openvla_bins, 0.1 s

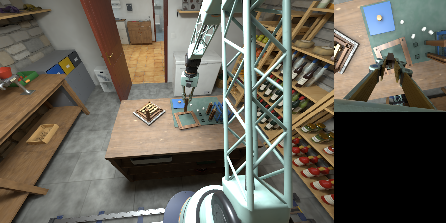R 167 -98 959, 2 69 72, 97 17 -19, 25. Base. Head -5 47. Camera 1707, 0 -69 -73

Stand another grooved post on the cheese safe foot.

110 125 133 130 133 134 0 128 128 128 128 128
